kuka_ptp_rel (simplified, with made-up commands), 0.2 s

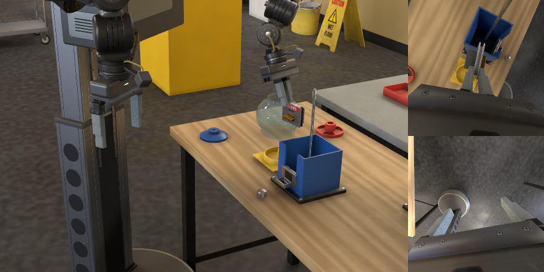R joints -30 118 17 121 -64 13 136, 384 -488 388, 0 0 -100, 0 -100 0, 110. L joints 82 45 -111 126 -55 -40 -42, 459 232 226, 38 -16 -91, -39 -92 -1, 12. Torso joints 872. Camera 1130 -1421 909, -46 79 -41, 86 50 0

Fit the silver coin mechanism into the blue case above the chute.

R: PTP_REL {A1 -0.08, A2 -0.06, A3 -0.02, A4 0.02, A5 0.05, A6 -0.12, A7 -0.01}
L: PTP_REL {A1 -0.12, A2 -6.48, A3 1.29, A4 -6.70, A5 2.51, A6 6.20, A7 -11.00}
L: GRIP(0.0)
SET_torso({t1 0.8})
